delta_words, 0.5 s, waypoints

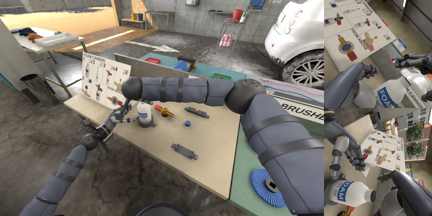R -99 374 451, 39 79 48, -77 -1 64, 96, tips 15 -12 123, 24 104 125, 6 106 126, -10 40 66, -22 39 60. L -165 456 429, 95 0 32, 32 0 -95, 91, tips 15 6 124, 21 -100 125, 4 -100 125, -12 -101 122, -28 -101 104. Base. Head 5 45. Camera 1363, 0 70 71, 100 0 0

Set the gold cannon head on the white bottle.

R right 18 up 22 away 23 tipnear 1 cw 13 tipleft 6 close 34t499526502i500483501m500479500r500500500l500500499 L right 0 open 1t500500500i500499500m500500500r500500500l500499500 B500500500 E500500
